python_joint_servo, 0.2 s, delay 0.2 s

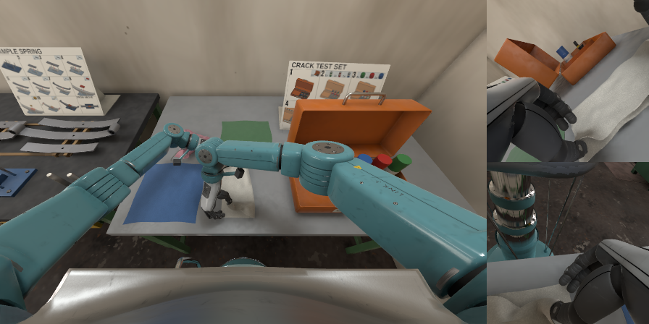R joints 69 -8 -94 64 92 -84 -61, 321 63 852, 0 -40 -91, -74 62 -27, 27, tips 15 26 124, 21 67 125, 4 67 125. L joints 52 20 -51 49 110 -67 -92, 522 77 852, 0 -41 -91, 0 91 -41, 27, tips 15 -26 124, 21 -67 125, 4 -68 125. Torso joints 353. Base. Head 0 54. Camera 125 0 1400, 58 0 -81, 0 -100 0
right.servo_j([1.196, -0.148, -1.636, 1.111, 1.612, -1.466, -1.057])
right.gripper.move(0.027)
right.move_thumb(0.015, 0.026, 0.124)
right.move_index(0.021, 0.067, 0.125)
right.move_middle(0.004, 0.067, 0.125)
left.servo_j([0.907, 0.346, -0.889, 0.855, 1.923, -1.167, -1.600])
left.gripper.move(0.027)
left.move_thumb(0.015, -0.026, 0.124)
left.move_index(0.021, -0.067, 0.125)
left.move_middle(0.004, -0.068, 0.125)
torso.move(0.353)
base.move(0.000, 0.000, 0.000)
head.move(0.001, 0.948)

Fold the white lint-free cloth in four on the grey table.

right.servo_j([1.206, -0.152, -1.627, 1.126, 1.617, -1.477, -1.039])
right.move_thumb(0.016, 0.025, 0.124)
right.move_index(0.021, 0.068, 0.125)
left.servo_j([0.906, 0.361, -0.885, 0.875, 1.924, -1.173, -1.589])
left.gripper.move(0.026)
left.move_thumb(0.015, -0.025, 0.124)
left.move_index(0.021, -0.068, 0.125)
